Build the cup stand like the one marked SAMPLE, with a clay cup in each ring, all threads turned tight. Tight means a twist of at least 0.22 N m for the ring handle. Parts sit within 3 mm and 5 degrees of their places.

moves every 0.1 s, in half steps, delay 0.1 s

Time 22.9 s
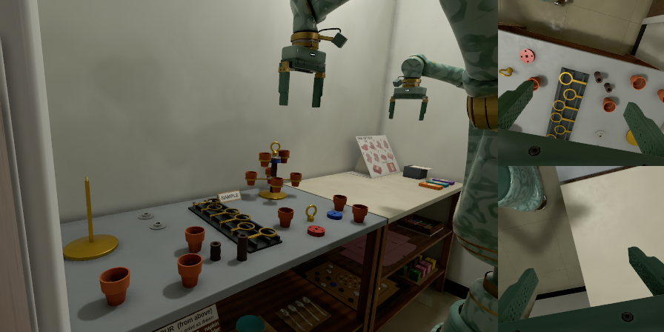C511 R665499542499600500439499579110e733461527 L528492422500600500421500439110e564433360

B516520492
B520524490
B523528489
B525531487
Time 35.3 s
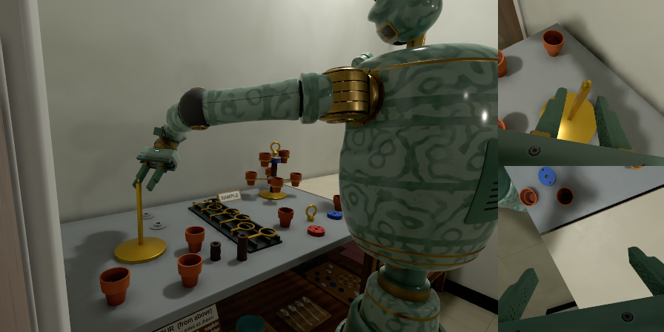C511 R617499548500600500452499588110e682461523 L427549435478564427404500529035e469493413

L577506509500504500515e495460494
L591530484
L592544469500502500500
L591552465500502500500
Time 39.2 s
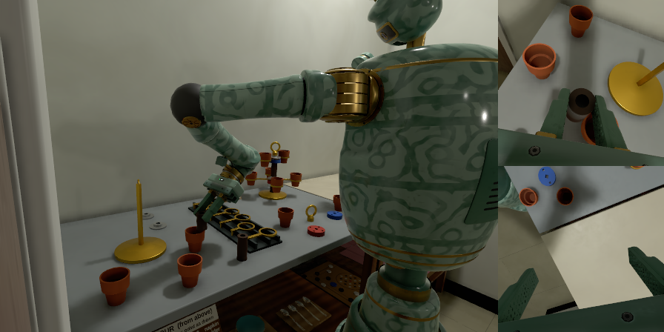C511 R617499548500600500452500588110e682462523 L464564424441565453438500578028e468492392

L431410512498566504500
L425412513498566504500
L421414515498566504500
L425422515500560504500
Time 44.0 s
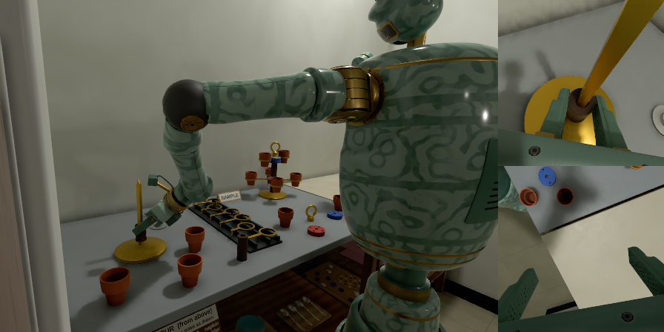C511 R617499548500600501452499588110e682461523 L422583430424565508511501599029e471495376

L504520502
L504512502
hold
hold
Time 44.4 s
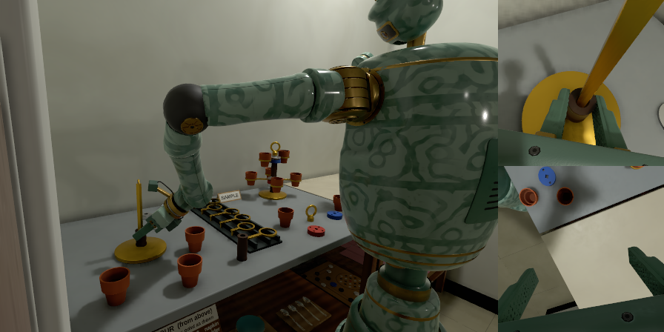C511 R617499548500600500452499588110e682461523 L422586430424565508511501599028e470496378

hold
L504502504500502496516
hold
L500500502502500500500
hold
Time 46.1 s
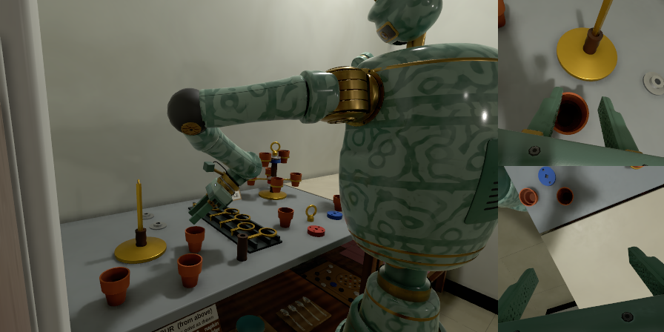C511 R617499548500600500452500588110e682461523 L462574436431569480472500596044e468498395

L620500533501448492500e523496638
L620500533501448494500e530488630
L621502531503448494500
L621500531503446494500
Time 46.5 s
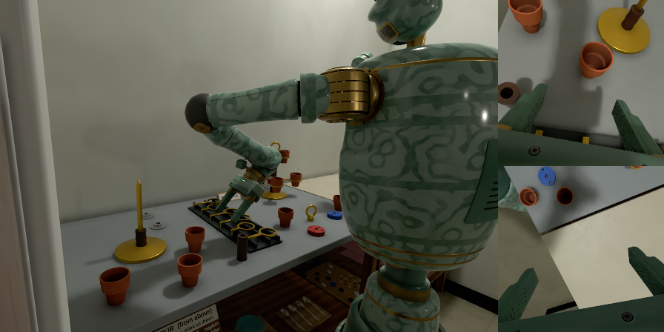C511 R617499548500600500452500588110e682461523 L489574444447573457437500578080e474497427

L622500533505446493500
L622502535505446493500
L622504535505448493500e546512564
L622506537506448495500e545518556
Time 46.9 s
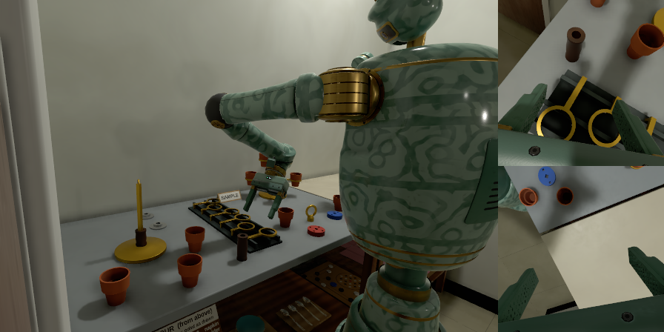C511 R617499548500600500452499588110e682461523 L510575450465576445416499554080e481496440

L624508537506450495500e547524550
L624510537506450495500
L622516539506452497500
L618524539506454497500
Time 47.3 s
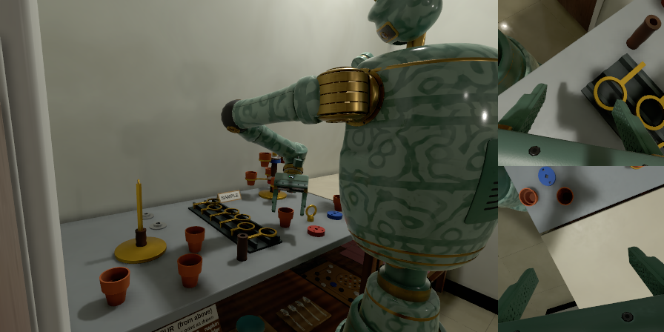C511 R617499548500600500452499588110e682461523 L535576458486579440402500522080e491500451

L610534536506458497500
L593544532506464499500
L568544524504472500500
L537538513504482498500
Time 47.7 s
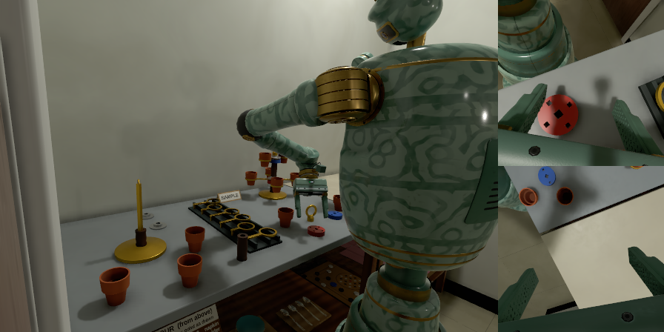C511 R617499548500600500452499588110e682461523 L558584466504581442400499491080e504509459

L514526505
hold
L502504500
hold
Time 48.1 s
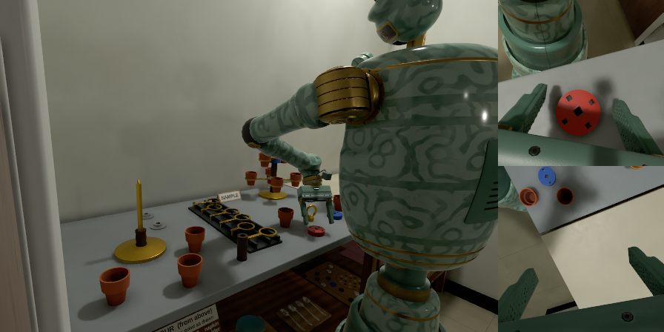C511 R617499548500600500452499588110e682461523 L561589467508582443401500486080e505512459

hold
hold
L496508504500498502494
L493518507
L495528507
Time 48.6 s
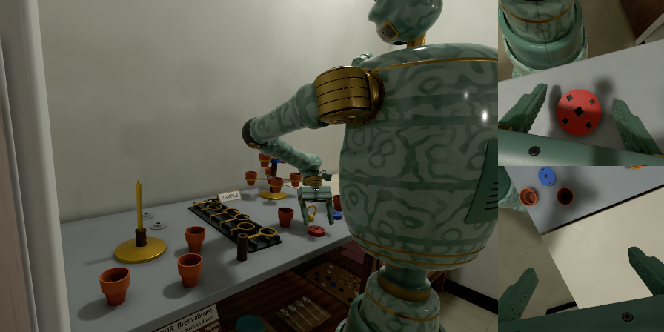C511 R617499548500600500452499588110e682461523 L561589467508582443401500485075e505512459

L498530502
L500526500
L500518500
L500510500
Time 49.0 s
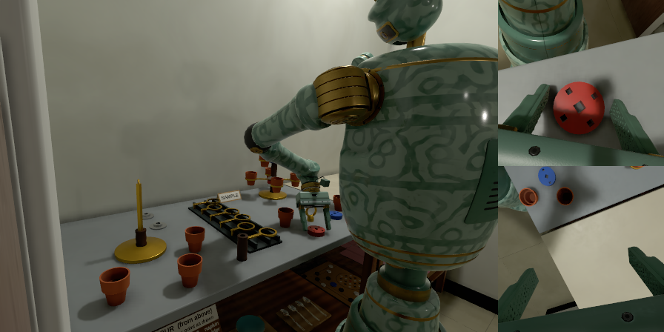C511 R617499548500600500452499588110e682461523 L560596468508582443401499485074e508516458

hold
hold
L502498500502500500460
L500498500500500500460
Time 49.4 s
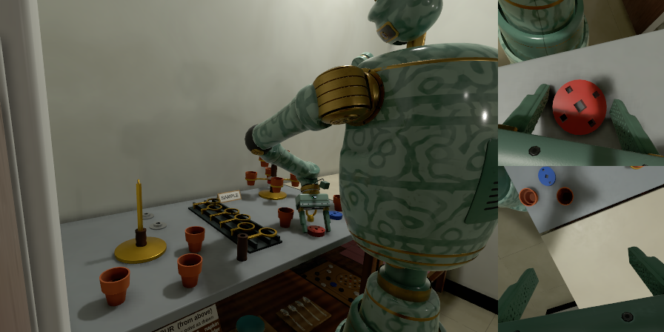C511 R617499548500600500452499588110e682461523 L560597468508582443401499485074e508517458

L500498500500500500460
L500498498500500500490
L500498498500500500490
L498488498500502500490
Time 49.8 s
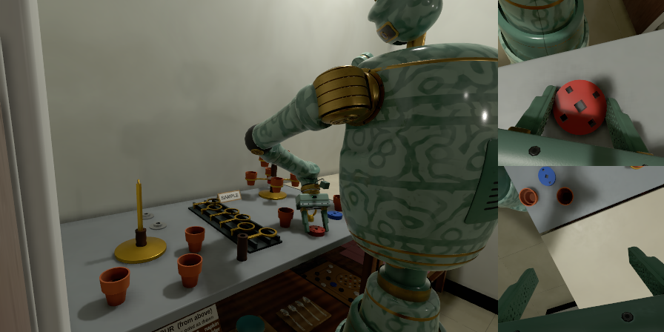C511 R617499548500600500452500588110e682461523 L560597468508582443401499485059e507517458

L494476497500504500500
L471462493500508500500
L446452485500514500500e456468484
L422452477500520500500
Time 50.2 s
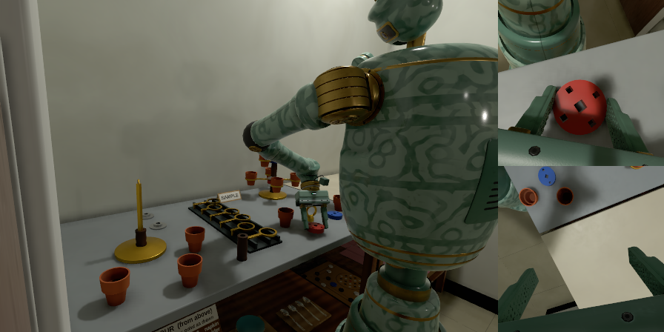C511 R617499548500600500452499588110e682461523 L557592467506582443401499488059e505513458

L403454473500526500500
L395456472498528502500
L395456470498530502500
L393458470498530502500
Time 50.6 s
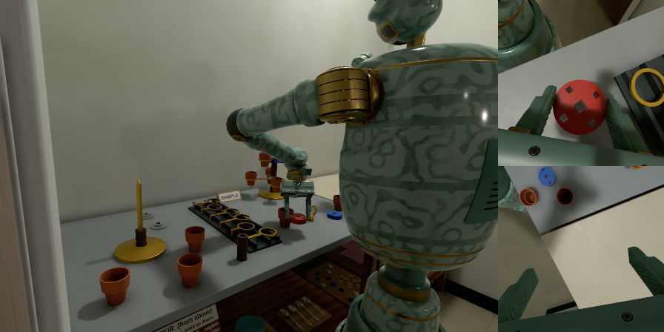C511 R617499548500600500452500588110e682461523 L537581462496582443400500507059e489503449

L391458470500532502500
L393458472498532502500
L393458472498534502500e454470436
L395458472498534502500e458472432
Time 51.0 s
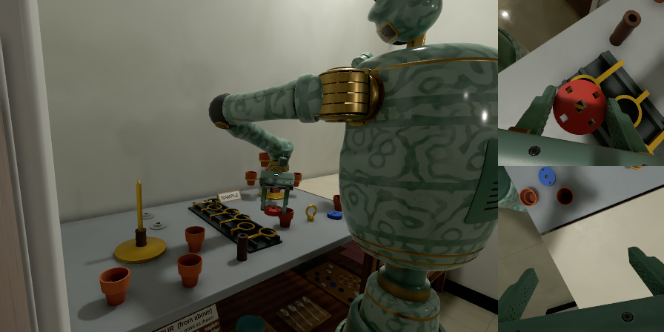C511 R617499548500600500452500588110e682461523 L515573456483582446404500529059e479494437

L393458472500534502500
L391456472500534502500
L393458474498534502500
L393458474498534502500
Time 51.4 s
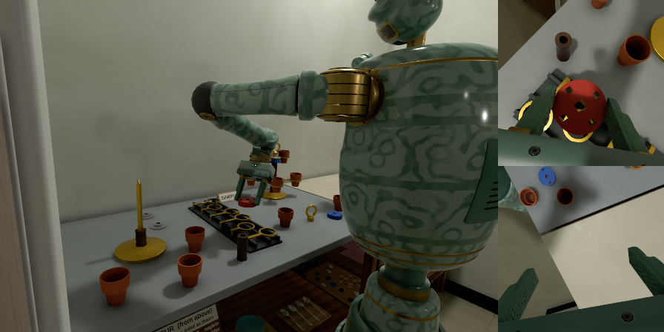C511 R617499548500600500452499588110e682461523 L496565451472583451412500548059e473490424

L393456474498532502500
L393456472498532502500
L393456474500532504500
L393456474500532504500
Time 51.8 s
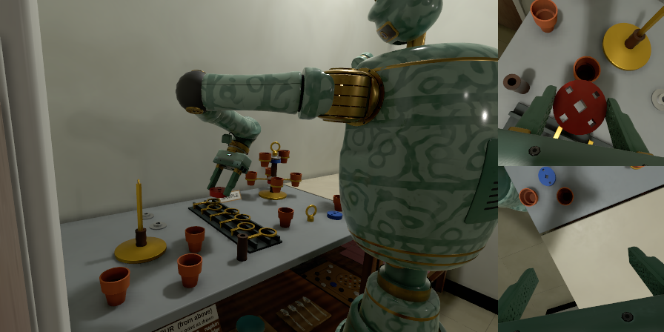C511 R617499548500600500452500588110e682461523 L471556445461582459428500569059e467487401

L395456474498530502500
L393456472498530502500
L395456472500528502500
L403460475500524502500
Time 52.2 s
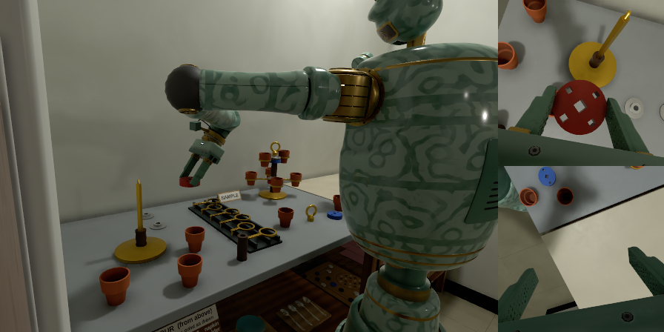C511 R617499548500600500452500588110e682461523 L450547439453582468444500583059e468487385

L418466480500520504500
L440474485498514502500
L463482489498508502500
L482490496500504502500
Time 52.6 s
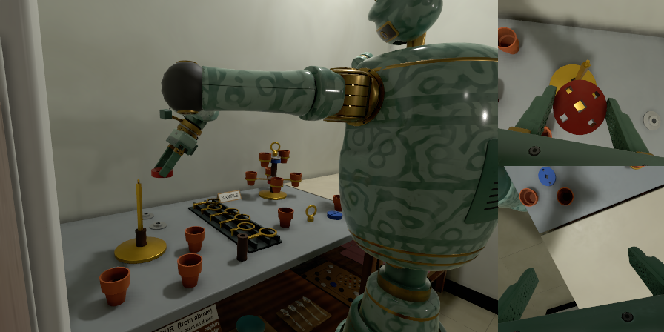C511 R617499548500600500452499588110e682461523 L435541436449582474455500589059e469487378

hold
L500500498
hold
hold
